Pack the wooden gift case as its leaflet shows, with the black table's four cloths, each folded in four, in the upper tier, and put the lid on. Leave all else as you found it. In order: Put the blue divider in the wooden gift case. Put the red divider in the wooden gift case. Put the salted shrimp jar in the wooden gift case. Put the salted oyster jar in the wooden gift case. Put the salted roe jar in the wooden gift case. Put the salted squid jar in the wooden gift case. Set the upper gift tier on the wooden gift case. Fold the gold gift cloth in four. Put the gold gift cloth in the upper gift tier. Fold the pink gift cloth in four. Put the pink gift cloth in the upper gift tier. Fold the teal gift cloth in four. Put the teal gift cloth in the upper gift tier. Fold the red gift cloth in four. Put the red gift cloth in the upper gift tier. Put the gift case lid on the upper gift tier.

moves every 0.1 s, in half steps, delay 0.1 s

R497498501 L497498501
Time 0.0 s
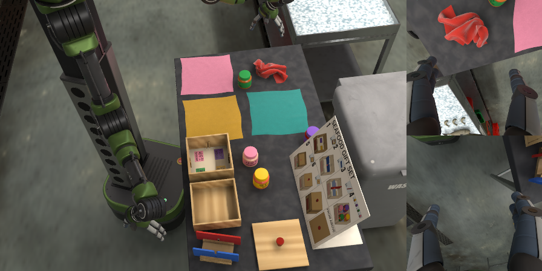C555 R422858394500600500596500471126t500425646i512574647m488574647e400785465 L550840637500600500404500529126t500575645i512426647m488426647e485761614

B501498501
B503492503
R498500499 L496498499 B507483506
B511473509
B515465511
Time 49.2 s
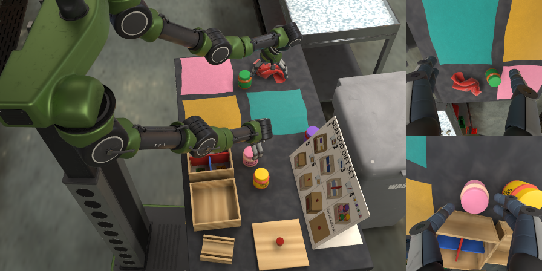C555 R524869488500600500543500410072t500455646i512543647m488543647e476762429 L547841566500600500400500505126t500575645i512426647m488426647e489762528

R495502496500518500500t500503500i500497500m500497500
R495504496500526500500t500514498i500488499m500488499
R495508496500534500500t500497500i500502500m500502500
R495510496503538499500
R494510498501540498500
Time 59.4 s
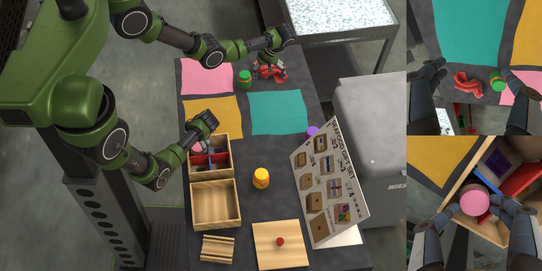C555 R467870494500600500578500437053t500465645i512535647m488535646e438786413 L547846568513599500401513500097t500558646i512444647m488444647e483768527

R501430492500502500500t500499500 L486520516502466482500t500498500i500501500m500501500
R510422478500506500500 L483514517502462488500t500488500i500509500m500509500
R520426463500512500500 L479512518503460492500t500496500i500504500m500504500
R533442440499518502500 L479508518502458494500
R543456424500522500500 L479508518502456494500t500491498i500508499m500508499
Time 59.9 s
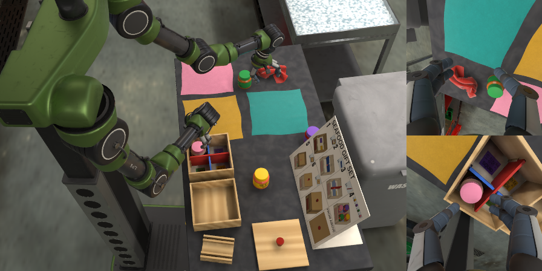C555 R469856491500600500576500435054t500464645i512535647m488535646e435788408 L545850572526596507407527476071t500544646i512455647m488455647e475773527

R550466412500526500500 L479508518502456494500t500501500i500501500m500501500
R553468409500526500500 L480508518502456494500t500502500i500499500m500499500
R554468407500528500500 L480508518504458495500
R555470407500528500500 L480508520504458495500
R555470409498528499500 L480510520503458497500
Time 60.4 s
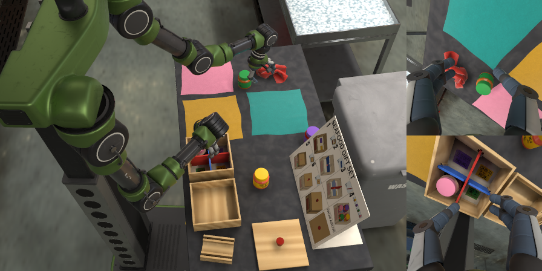C555 R479848474500600501563501422054t500464645i512535647m488535646e431790397 L541853577526595517420531448070t500544646i512457647m488457647e472775528

R553470409498526499500 L480508518503458497500
R553470409498526499500 L480508518501456498500
R554470407498526499500 L481506516500456500500
R552472406498528499500 L481504516497458501500
R549472403498526499500 L484500515495458502500
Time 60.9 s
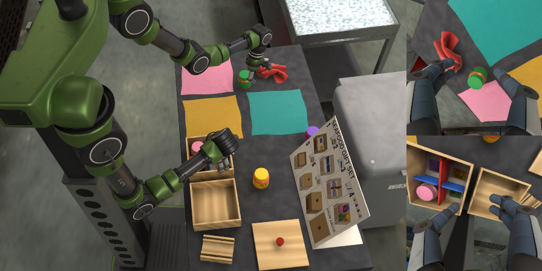C555 R490842456500600501548501412054t500464645i512535647m488535646e427791390 L538855581521595525438533428071t500545646i512456647m488456647e470775529

R543476401500524500500 L485500518492458504500
R540478397500522500500 L484500515490458503500
R534482395498522499500 L484500515490458503500
R534482395498520499500 L484500515490458503500
R531482394498520499500 L483500517490458503500
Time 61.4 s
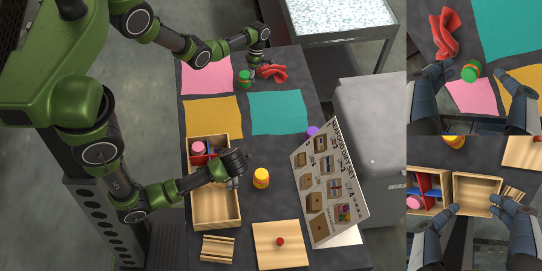C555 R500836433499600501529501404054t500464645i512535647m488535646e424791388 L534856585510596525466527410071t500545646i512456647m488456647e471773533

R530484396498520499500 L483500517491458501500
R528484400498520499500 L483500517491458501500
R528486408498518499500 L483500517491458501500
R523488427498514499500 L485500518490458498500
R515492448 L483500517490458498500
